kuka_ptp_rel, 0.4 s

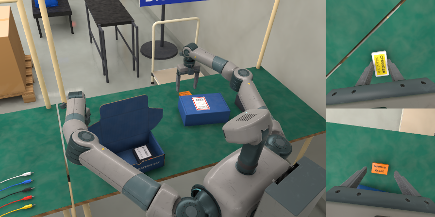R joints 99 35 -94 48 -85 95 -148, 774 -420 57, 0 0 -100, -33 -94 0, 103. L joints 104 24 -116 55 112 -82 65, 781 267 17, 0 0 -100, 62 -78 0, 49. Torso joints 514. Base. Camera -229 625 1077, 58 -50 -64, -63 -78 4

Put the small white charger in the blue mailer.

R: PTP_REL {A1 0.05, A2 0.16, A3 0.01, A4 0.33, A5 0.00, A6 -0.01, A7 0.17}
L: PTP_REL {A1 3.52, A2 1.40, A3 1.20, A4 1.75, A5 0.31, A6 -3.57, A7 -0.97}
L: GRIP(40.7)
